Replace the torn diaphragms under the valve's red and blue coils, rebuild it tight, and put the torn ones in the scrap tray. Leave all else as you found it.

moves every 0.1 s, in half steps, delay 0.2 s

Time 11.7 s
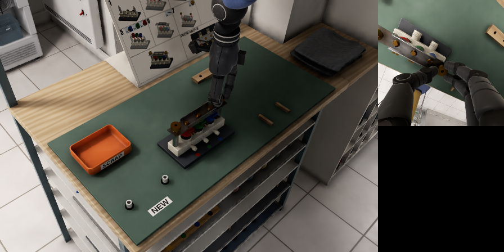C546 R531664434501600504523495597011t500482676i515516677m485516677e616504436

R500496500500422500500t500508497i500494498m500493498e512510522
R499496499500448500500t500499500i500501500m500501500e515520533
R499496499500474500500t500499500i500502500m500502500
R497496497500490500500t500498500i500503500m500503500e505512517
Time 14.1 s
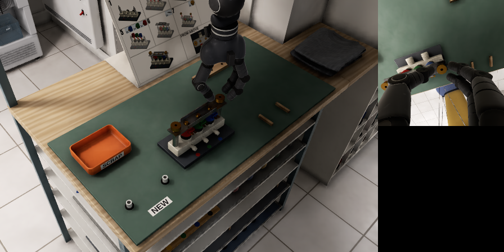C546 R531661434504600501596496529028t500474676i515524678m485524678e624532464

R501498499500596500500e508532523
R501498499501594499500e507512510
R501496499501592499500
R501498499500594500500e514524517
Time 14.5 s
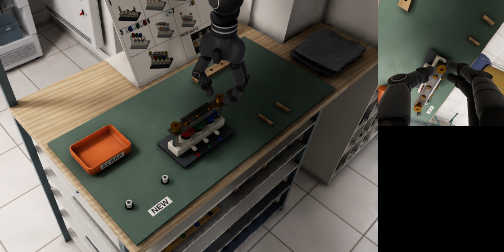C546 R531661435504600498594496465028t500474676i515524678m485524678e626538469

R503498500500596500500
R503498500500598500500
R503498497500596500500e514528520
R503498497500596500500
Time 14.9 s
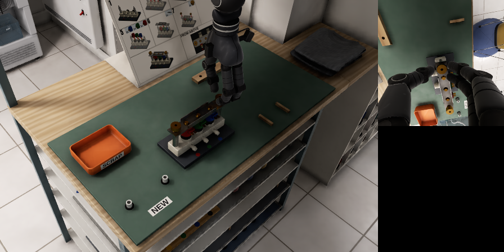C546 R531661435502600496542495409028t500474676i515524678m485524678e629541472

R503498494500598500500
R502498496500598500500e509528516
R503498497501598499500
R502498496501598499500
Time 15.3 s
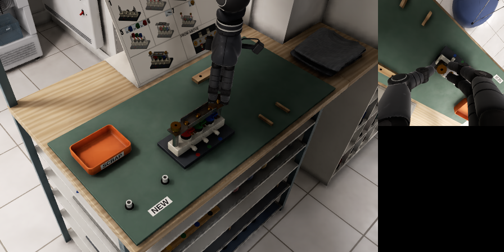C546 R532661435499600495481495402028t500474676i515524678m485524678e632547476

R503498494500598500500e504522510
R500496494501598501500
R500496494501598501500
R500498494500596500500e496520507
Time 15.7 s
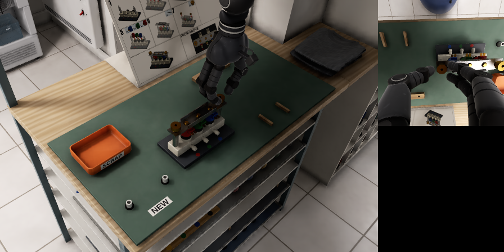C546 R532661435496600497416496446028t500474676i515524678m485524678e633551478

R502498496500596500500e494506500
R500498494500590500500e492464483
R500498494500580500500t500504500i500497500m500496500e494442473
R499502493500552500500t500505500i500496500
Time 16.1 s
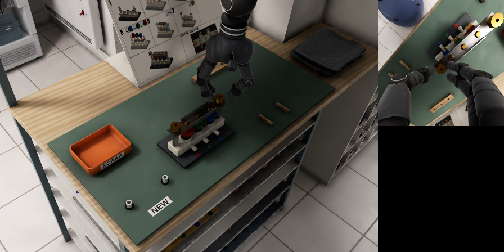C546 R532661434495600501401495514028t500474676i515524678m485524678e632553479

R502510496500524500500m500496500
R500510500t500505500i500496500m500496500
R500504500t500505500i500496500m500496500
R500500497t500499500i500496500m500496500
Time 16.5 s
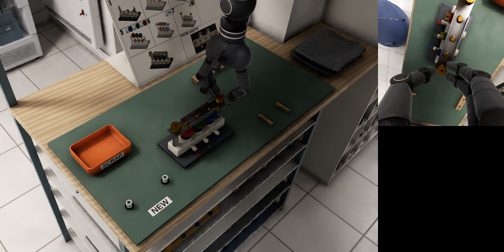C546 R532662434496600502414496551021t500478676i515522678m485521678e630547475

Ri500501500m500495500
Rt500505498i500498499m500498499
Rt500513496i500493498m500494498
R502498496500496500500t500514495i500492497m500494497
R500498497500474500500t500511496i500494498
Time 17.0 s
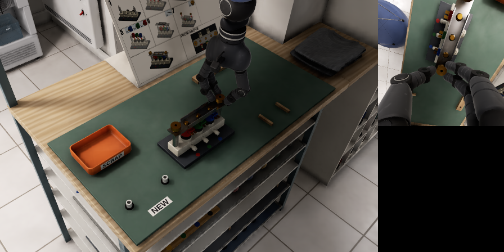C546 R532663434496600502415496552018t500477677i515519678m485517678e630547475

R499498499500446500500t500512496i500492497m500492497e504492499
R499498499500424500500t500514495i500490497m500491497
R499498499501410501500t500516494i500489496m500490496e507488496
R497498500500404500500t500517493i500488496m500488496
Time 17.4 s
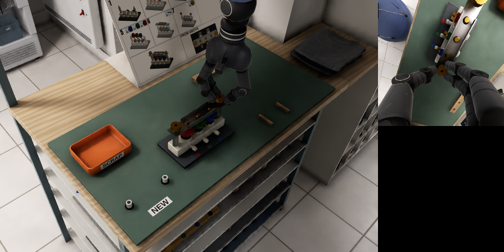C546 R532664434496600501406496535014t500480676i515518677m485517677e631546475

R497498500500404500500t500519492i500488495m500488495e503486494
R497496500500404500500
R499496499500404500500e500482492
R497496497500404500500i500487495
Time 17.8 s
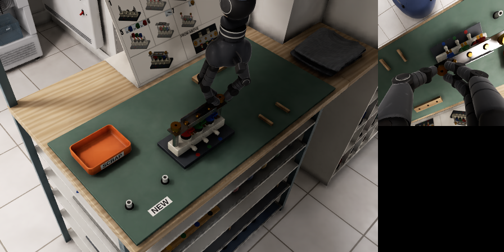C546 R532664435496600498405496469012t500481676i515517677m485515677e632543474

R497496497500404500500e493482487
R497496497500402500500
R497496497500400500500e488474481
R497496497500400500500
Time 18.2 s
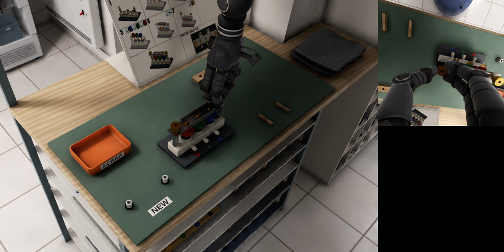C546 R532664435498600496448496415012t500481676i515517677m485515677e631539471

R497496497500402500500e485472478
R497496497500402500500
R497496494500400500500e481472474
R499496496500398500500
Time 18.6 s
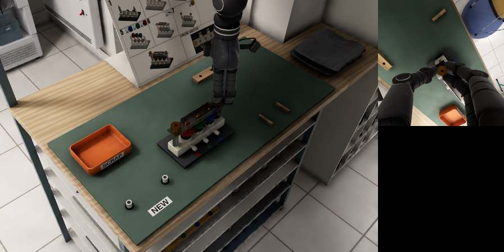C546 R531664435501600495518495402012t500482676i515517677m485515677e628533467

R497496494500396500500e481468468
R499496496500396500500
R499496496501398501500e483468467
R499496496500396500500
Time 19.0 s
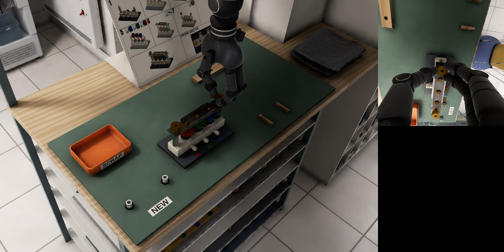C546 R531664435504600497580495440012t500482676i515517677m485515677e624526460

R500496494500396500500e484468466
R499496496500396500500
R499496496500396500500e490468466
R502496496500396500500
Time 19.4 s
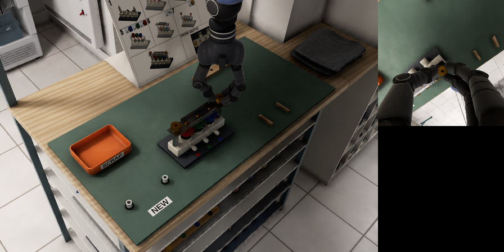C546 R531664434505600501599495511012t500482676i515517677m485516677e620519452

R500496497500396500500e495470469
R500496497499396501500
R500494497499394501500e498472472
R501496499501394501500
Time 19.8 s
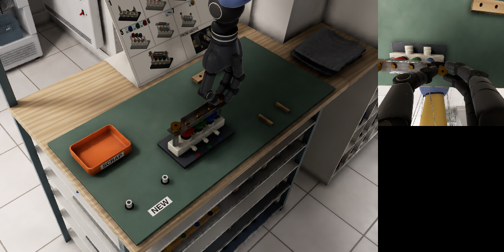C546 R531664434504600503572495570012t500483676i515517677m485516677e618512445

R499496499501398501500
R499496499500400500500
R499496499500412500500t500509496i500492497m500493497e506496497
R497496500500440500500t500501500i500499500m500499500e514512520
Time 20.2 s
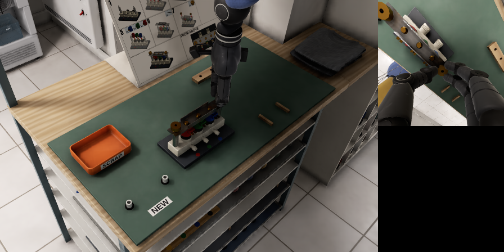C546 R532664434500600505504495600012t500482676i515517677m485516677e618506439

R497496500499468501500t500499500i500502500m500501500e512520530
R497496497t500498500i500503500m500503500
Rt500498499i500505500m500504500
Rt500497499i500505500m500506500
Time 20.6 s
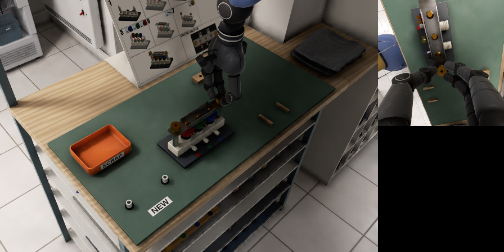C546 R532663434498600504450496587015t500480677i515517677m485517677e620506440

Rt500496500i500504501m500506501
Ri500503501
R500490497500504500500e504510513
R500484497500510500500e509518524
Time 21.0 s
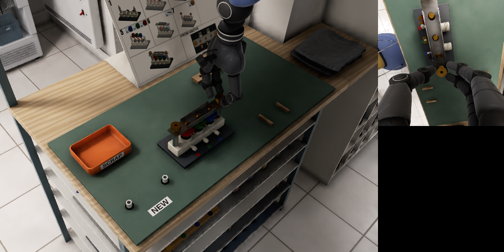C546 R531663434498600504449496586024t500476676i515522677m485522677e620506441

R500486497501534499500i500501500e517548559
R499492496501564499500e516584590
R499496499500586500500e509580577
R497498500500598500500
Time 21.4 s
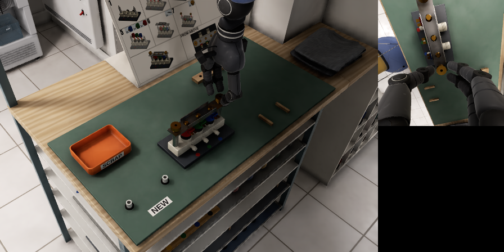C546 R531661434498600504459496591027t500474676i515524678m485524678e623510446

R496498496501602499500
R497496494501600499500
R499498496501602499500e492530521
R500498500500604500500
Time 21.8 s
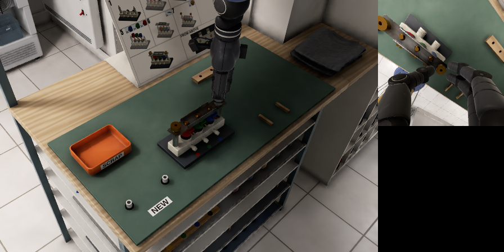C546 R531661434501600504525496597028t500474676i515524678m485524678e624522458

R500500500500606500500
R500498500500604500500e498534521
R499498499501602499500
R499496499501600499500
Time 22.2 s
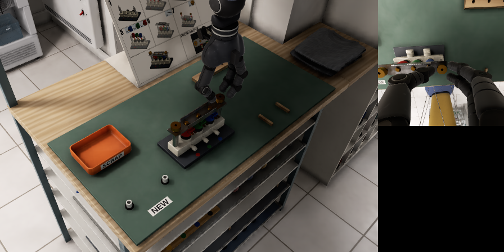C546 R531661434503600502585496553028t500474676i515524678m485524678e624529463

R499498499500600500500e506536524
R501498501500598500500
R503496500500594500500e511524517
R503498500501592499500e509514513
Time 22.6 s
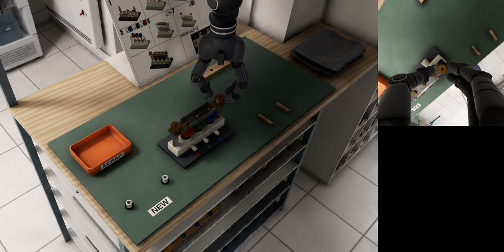C546 R531661434504600499598495481028t500474676i515524678m485524678e625535467

R500498497500596500500
R500498497500598500500e514528520
R503498500500600500500
R503496497501598499500
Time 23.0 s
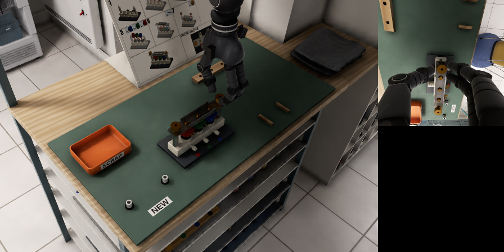C546 R531661435503600496563495423028t500474676i515524678m485524678e627539470

R504498499501596499500e514528520
R503498497500596500500
R504498496500596500500e515526519
R503498494500598500500
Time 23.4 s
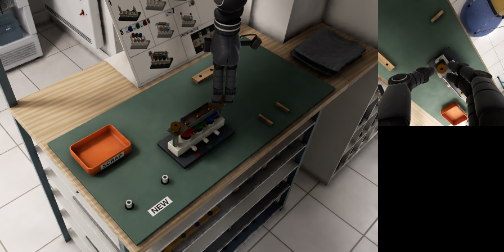C546 R531661435500600496496496400028t500474676i515524678m485524678e630545474

R502498496501598501500e507522513
R502498496500598500500
R502496496500596500500
R500498494500596500500e500516506
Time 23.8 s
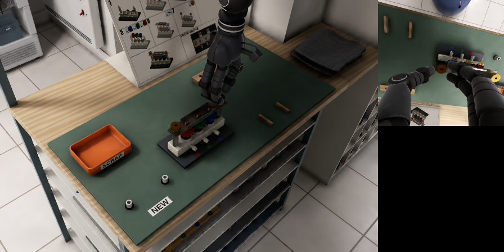C546 R532661435497600497432495427028t500474676i515524678m485524678e633549477

R500500494500596500500
R500496494501598499500
R500496494500594500500e492488491
R500498494500588500500i500499500m500499500e494442473
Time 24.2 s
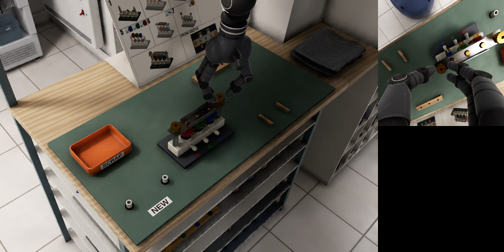C546 R532661434495600499401495488028t500474676i515524678m485524678e633553479

R500500494500564500500t500505500i500495500m500495500
R500508494501534501500e495492494
R501514499500512500500i500495500m500495500
R500506500t500505500i500495500m500495500
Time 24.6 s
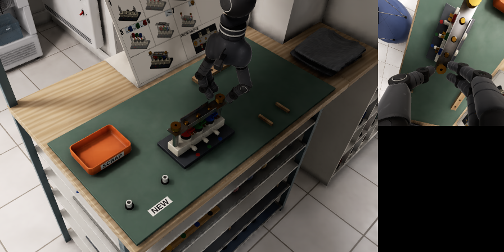C546 R532661434496600502412496547025t500475676i515523678m485523678e631546475

R500502497500500500500t500499500i500495500m500495500
R499498496t500499500i500499500m500495500
Rt500505498i500497499m500497499
Rt500514496i500492497m500493497
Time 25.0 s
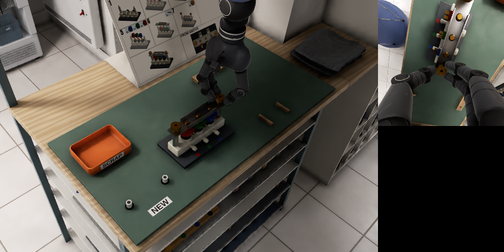C546 R532663434496600502415496552017t500478677i515518678m485518678e630547475

Rt500517494i500490496m500491496
R500498497500484500500
R500498500500456500500t500516494i500489496m500489496
R500498500500430500500t500517493i500488495m500487495e508492500
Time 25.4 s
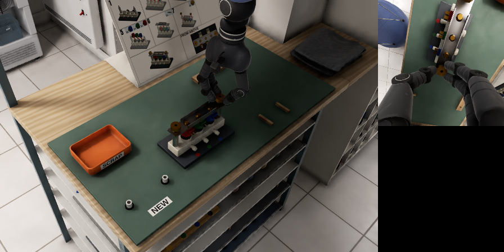C546 R532663434496600502415496552015t500480677i515517678m485517678e630547475

R500498500500414500500t500519492i500487495m500486494
R499498501500406500500e507486496
R499498501500404500500
R499496499500404500500m500488495e503486494
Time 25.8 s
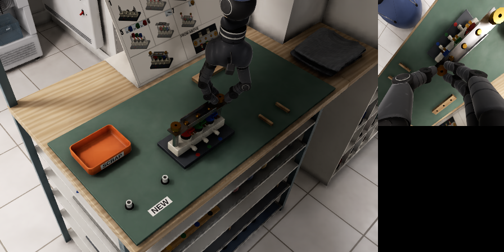C546 R532664434496600500400496501012t500481676i515515677m485515677e631545475

R497496500500404500500
R497496500500404500500e499480490
R497496500500404500500
R497496500500402500500e492478486
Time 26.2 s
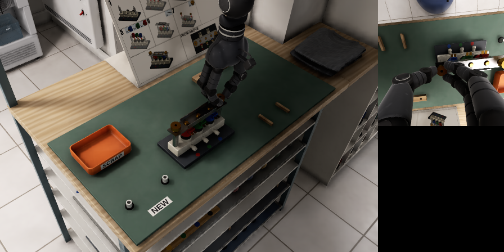C546 R532664435497600497423496437012t500481676i515515677m485515677e632541473

R496496498500400500500
R497496497501400501500e486476480
R497496497500402500500
R497496497500402500500e482472475
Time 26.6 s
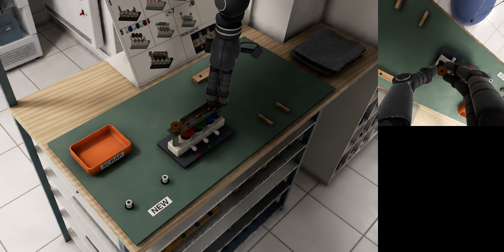C546 R531663435500600496484496401011t500481676i515516678m485515677e630536470

R496496496500400500500
R496496496501400501500e481470471
R496496496500398500500
R499496496500398500500e480468467
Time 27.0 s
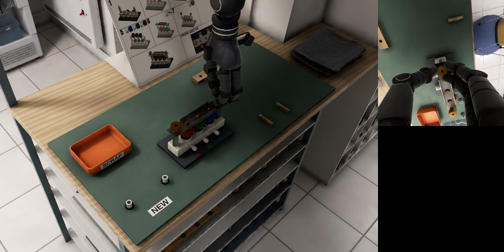C546 R531663435503600496554495416011t500482676i515516678m485515677e626530464

R497496494500396500500
R499496496500396500500e483468467
R499496496499396501500
R499496496499396501500e487468466
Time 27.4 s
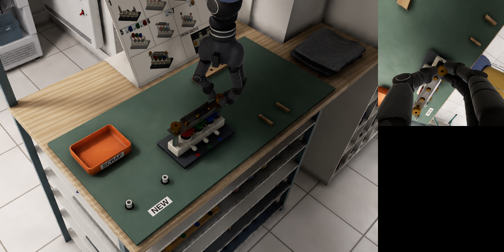C546 R531663435505600499597495475011t500482676i515516678m485516677e622523457

R499496496501396501500
R500496494501396501500
R500496497500396500500e492472469
R500496497500396500500
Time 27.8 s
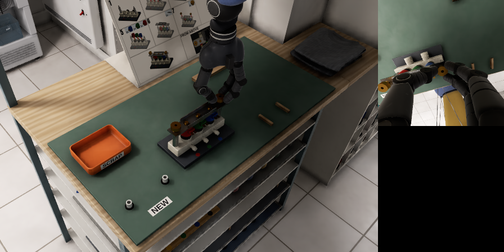C546 R531663434504600502587495549011t500482676i515516678m485516677e619515449

R500496497501398501500
R500496497499396501500e498474472
R500496497499396501500
R499496499500398500500
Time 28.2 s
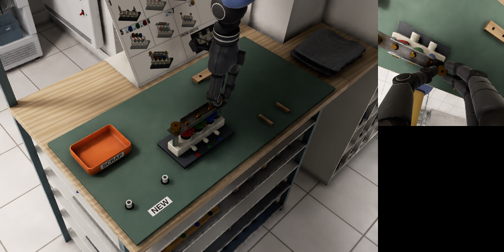C546 R531663434502600505530495595011t500482676i515516678m485516677e618509442

R499496499501404501500t500512495i500489496m500490496e505490490
R499496499500428500500t500504499i500496499m500497499e511508514
R499496499499458501500t500499500i500501500m500501500e515520533
R497496497500482500500t500499500i500503500m500502500
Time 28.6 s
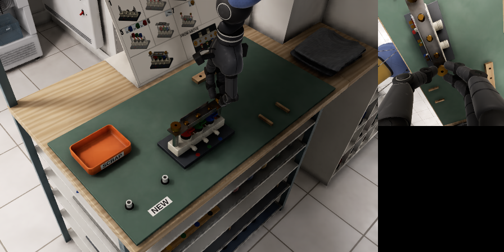C546 R532663434499600505466495594011t500482676i515516678m485516677e618504437

Rt500498499i500504500m500504500e502510514
R499498496t500497499i500505500m500504500
Rt500495499i500506500m500506500
Rt500496500m500505500
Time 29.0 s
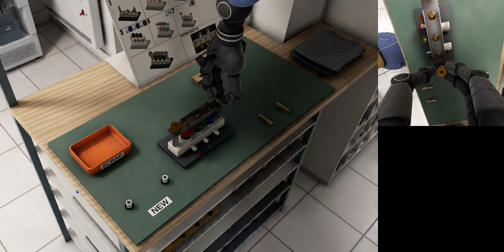C546 R531663434498600504449495586018t500478676i515519678m485519678e620506440

hold
Rt500500501
R503498497
hold
hold
